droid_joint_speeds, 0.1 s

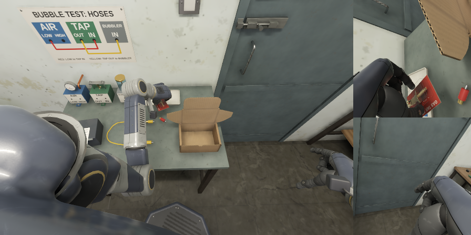R joints 27 2 1 138 27 -95 -1, 390 -241 253, 24 25 -94, 96 -16 21, 72, tips 15 -12 123, 15 105 124, 6 43 74, -10 40 66, -21 39 59. L joints -4 18 32 96 17 -77 -73, 524 321 115, 24 31 -92, -80 60 -1, 19, tips 15 -23 124, 15 -70 125, 6 -45 62, -11 -42 56, -22 -42 51. Torso joints 695. Base. Head 26 55. Camera 97 32 706, 52 25 -82, 44 -90 0

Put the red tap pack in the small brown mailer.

[0.00, 0.00, 0.00, 0.00, 0.00, 0.00, 0.00, 0.26, 0.000, 0.000, 0.000, 0.000, 0.000, 0.000, 0.000, 0.000, 0.000, 0.000, 0.000, 0.000, 0.000, 0.000, 0.000, -0.28, -0.72, -0.02, 0.99, -0.27, -0.06, 1.06, 0.95, 0.000, 0.000, 0.000, 0.000, 0.000, 0.000, 0.000, 0.000, 0.000, 0.000, 0.000, 0.000, 0.000, 0.000, 0.000, 0.000, 0.000, 0.000, 0.00, 0.00, 0.00]
